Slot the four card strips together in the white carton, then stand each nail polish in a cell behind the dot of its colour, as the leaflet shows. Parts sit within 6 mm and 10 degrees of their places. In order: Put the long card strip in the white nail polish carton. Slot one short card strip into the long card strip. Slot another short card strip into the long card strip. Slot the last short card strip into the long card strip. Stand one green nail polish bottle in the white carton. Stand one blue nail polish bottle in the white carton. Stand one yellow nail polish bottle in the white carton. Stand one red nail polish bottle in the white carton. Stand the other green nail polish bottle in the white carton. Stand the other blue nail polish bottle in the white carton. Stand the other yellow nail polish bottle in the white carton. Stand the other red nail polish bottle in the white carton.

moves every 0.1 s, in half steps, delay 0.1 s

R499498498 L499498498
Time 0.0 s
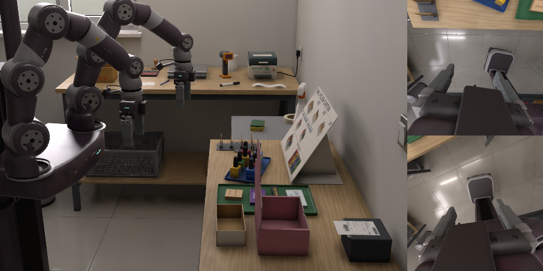C520 R439639624500600500480500402094e393543591 L475638723501600500479500402094e423548690

B503502500
B511505500
R500500500 B522511500
B533516500
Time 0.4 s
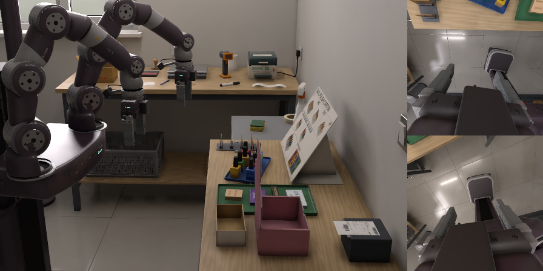C520 R441638625501600500480500402094e395543592 L477637723501600500479500402094e425548690

L510504501 B543521500
B550525500
B555528500
B558529500
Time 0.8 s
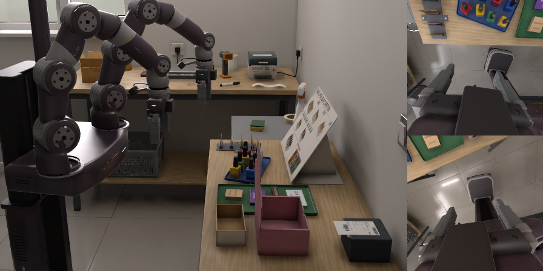C520 R466639631500600500480500402094e419543598 L502638730501600500479500402094e450548697

B559529500
B557529500
B553527500
B547523500
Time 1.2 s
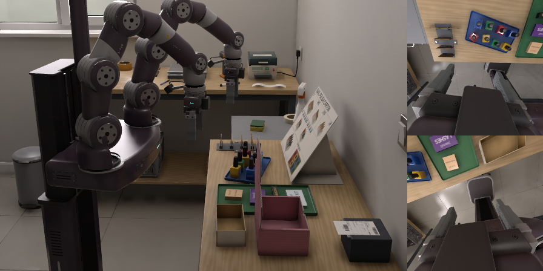C520 R490639638500600500480500402094e440543604 L525638736500600500479500402094e470548702

B539519500
B530515500
B519510500
B508504500
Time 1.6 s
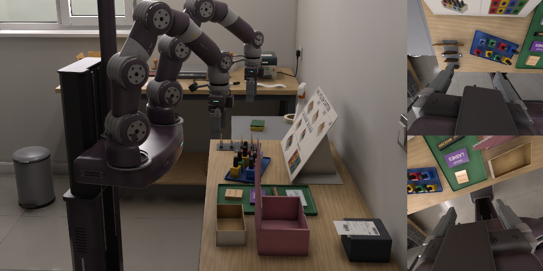C520 R506639642500600500480500402094e458543608 L542638740500600500479500402094e488547707

hold
hold
hold
hold
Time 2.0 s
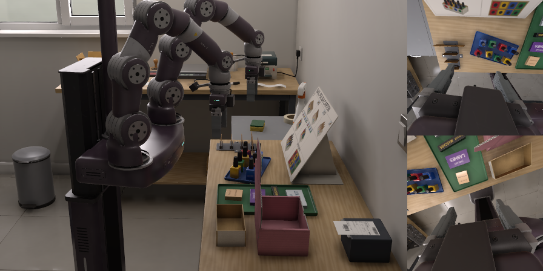C520 R506639642500600500480500402094e460543609 L542637740501600500479500402094e490547707

hold
hold
hold
hold
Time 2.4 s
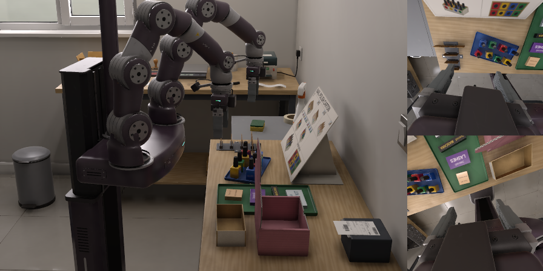C520 R507639642500600500480500402094e460543609 L543638741500600500479500402094e491548707

R490496470 L498508508500490500460
R484496441 L501520517500480500460
R477494414 L502528523500470500460
R472494396 L501530525500464500500
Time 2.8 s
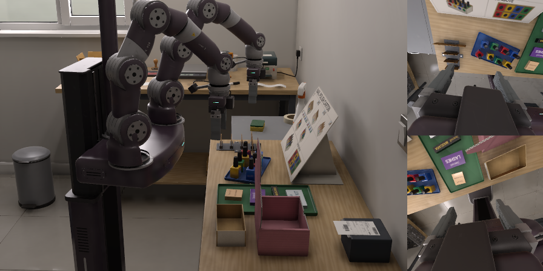C520 R504638632500600500480500402094e455541604 L543642744500600500492500400094e493550710

R468494387e451480459 L501532527502462501500e511512513
R466494386e453480468 L502530528502462499460e509512511
R468494387e451488476 L504532528501462498466e516522523
R468494387 L504534530500462500500
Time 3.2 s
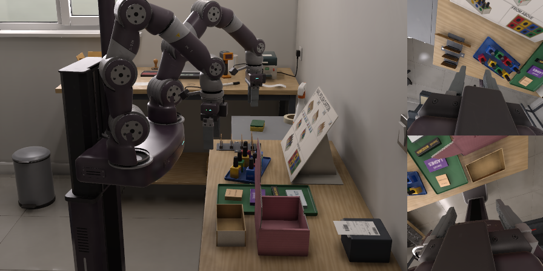C520 R499637612500600501480501402094e447538597 L544648749500600500517500401028e496553714

R468494387 L502532530500462500500
R469494385 L502530528502462501500
R467494384 L502530528502462501500
R467494384 L502532528502462499500
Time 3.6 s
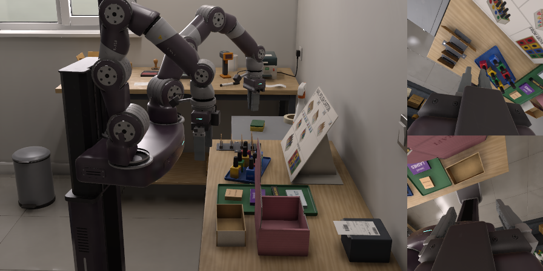C520 R492636586500600501480502402094e437538596 L545656757500600500547500412019e501559721

R467494384 L502532528501462498500
R467494384 L502532528500462500500
R468496387 L504532528502462501500
R469496389 L505532526502462501500
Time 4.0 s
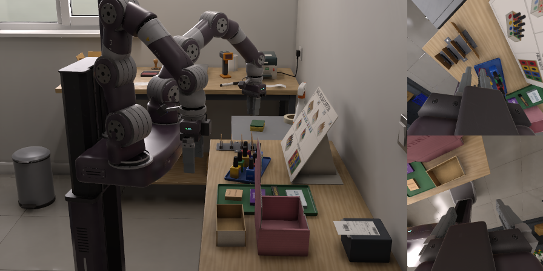C520 R485635562501600501480501402094e440538595 L546664763500600500570500429019e504565726

R473496405 L503532526502462499500
R478496425 L501532525502462499500
R484498448 L501534525500462500500
R488498468 L503534526500462500500
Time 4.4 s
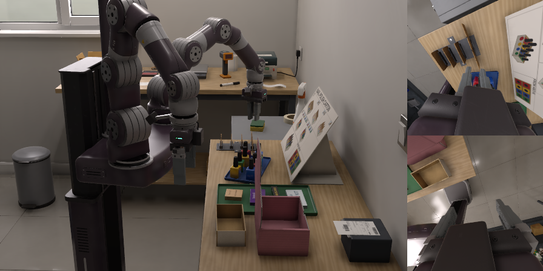C520 R481635548500600501480501402094e444538591 L547670768500600500585500448019e506570730

R493498481 L502536523501462498500
R495500488 L500538521502462499500
L500538515502464501500
L501538513500464500500
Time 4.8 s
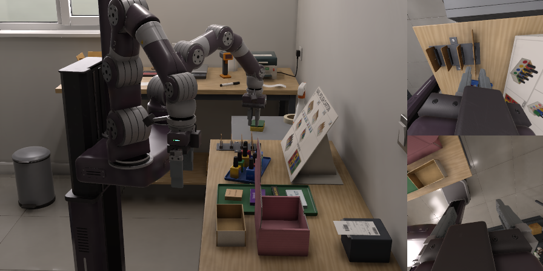C520 R480635544500600500480500402094e446538589 L547680773499600500597501477019e509579735

L500534508501470498500
L500528506502476499500
L499520502502486501500
L498518499500492500500
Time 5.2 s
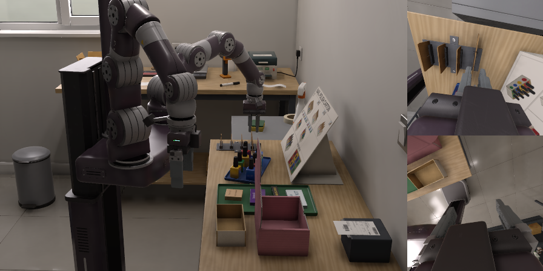C520 R480634544500600500480500402094e446538589 L548686775500600500600500494019e510583737

L499512498
L499506498
hold
hold
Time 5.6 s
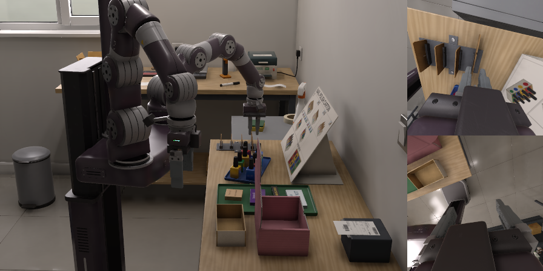C520 R480635544500600500480500402094e446538589 L548688775500600500600500497019e510586738

hold
L498498499
hold
R497498497
R495498496
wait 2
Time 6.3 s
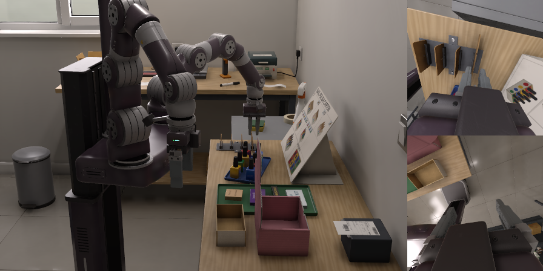C520 R480634544500600500480500402094e445538589 L548689775500600500600500496019e510586738

R499500498
L498500499
L494516498
L492530498501500498500
L492530498
L496518499
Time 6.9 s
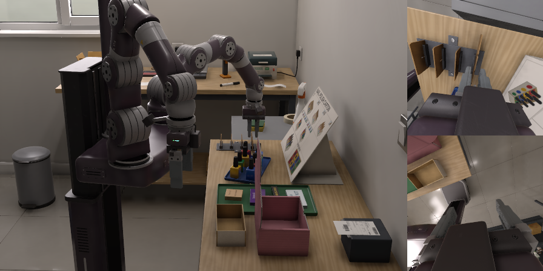C520 R480634544500600500480500402094e446538589 L547692775500600500600500496019e511588739

L498508499
hold
hold
L499496498500500500480
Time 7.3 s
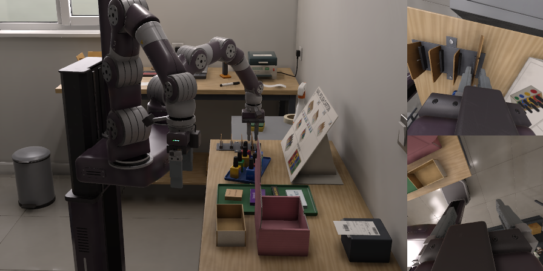C520 R480634544500600500480500402094e446538589 L547695775500600500600500496019e511590739

hold
L498498499
hold
hold
hold
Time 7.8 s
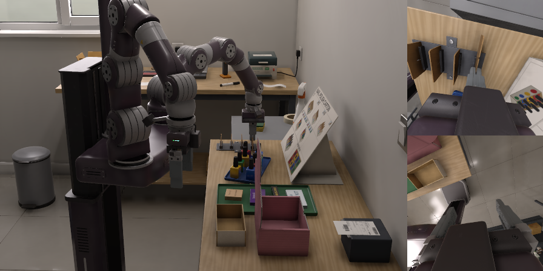C520 R480634544500600500480500402094e446538589 L547695775500600500600500496001e511590739

hold
hold
L497496497
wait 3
L499470498
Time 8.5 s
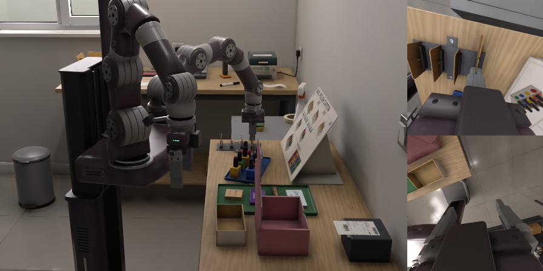C520 R480634544500600500480500402094e446538589 L546695775500600500600500496001e511589739

L497438497
L497410489
L495400476
L490408449
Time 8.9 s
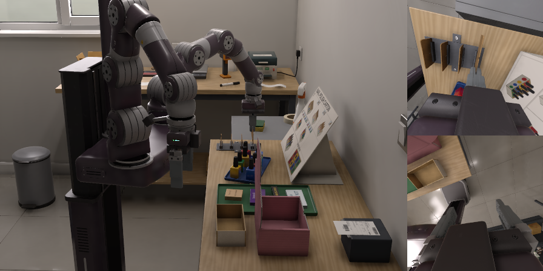C520 R480634544500600500480499402094e446538589 L546679773501600500600499496001e507577734

L481424422
L471442404
L460456399
L452470399
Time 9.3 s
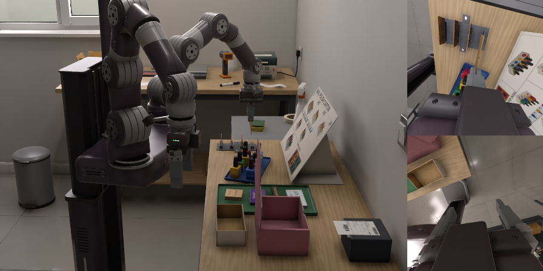C520 R480634544500600499480499402094e445538589 L542667757501600501600499496001e503565725

L451478396
L451488396
L454494393
L456498392
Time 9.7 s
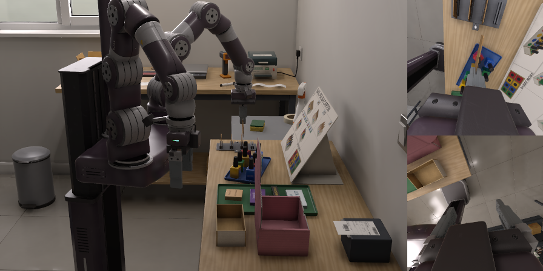C520 R480634544500600499480499402094e445538589 L531663733501600501600499496001e493552709

L458502392498498501500
L462504391
L465506390
L469508389
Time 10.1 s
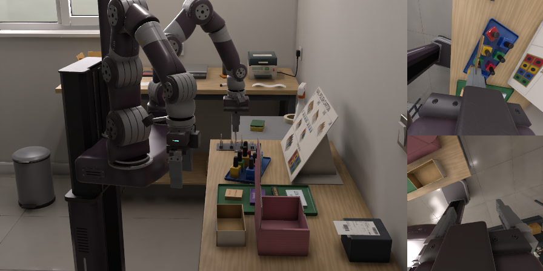C520 R480634544500600500480499402094e445538589 L523664710500600501600500497001e487548697

L473510390
L476510389
L478510388
L483510387498498499500
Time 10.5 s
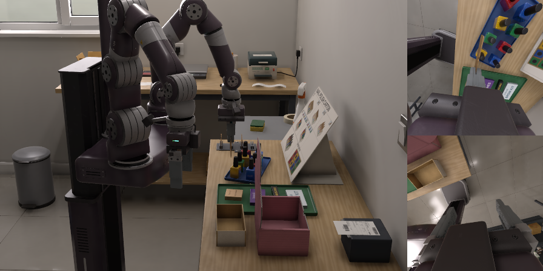C520 R480634544500600500480500402094e445538589 L519666690500600501600500497001e485547690

L484510389
L486512388
L488512388
L489512387498500501500
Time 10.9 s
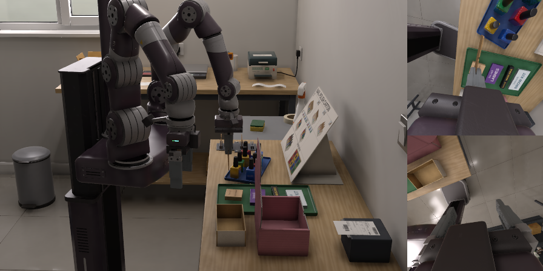C520 R480634544500600500480500402094e445538589 L516668666501600501600499498001e486548679

L491512385
L493514386
L495514386
L496512384
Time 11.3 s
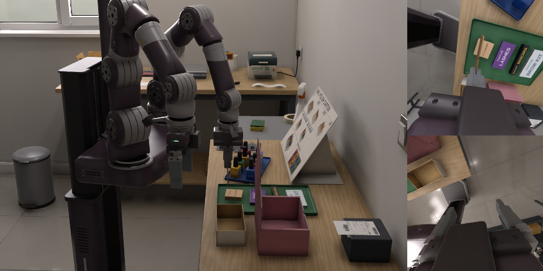C520 R480635544500600500480500402094e445538589 L514671642500600502600500498001e488552665

L498512385
L500514385
L501514388
L502514392498498499500
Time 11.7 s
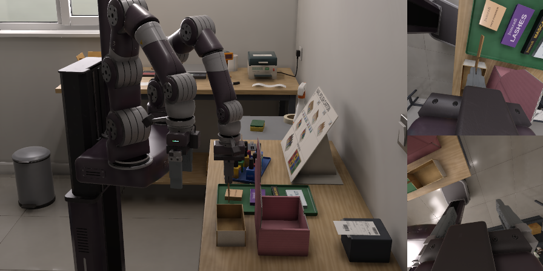C520 R480635543500600500480500402094e445538589 L514675615500600501600500498001e490561647

L501514401
L500512419
L501512440
L502512465
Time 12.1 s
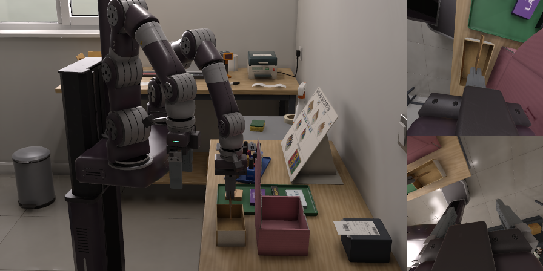C520 R480635543500600500480500402094e445538589 L514677599500600502600500499001e490567639

L501512484
L500508494
L500506500
L499502502
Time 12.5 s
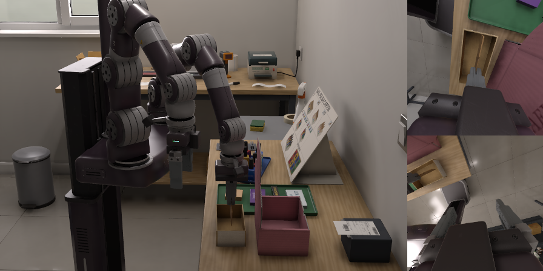C520 R480635543500600500480500402094e445538589 L514680595500600501600500499001e491571635

L499500502498500499500
hold
hold
hold
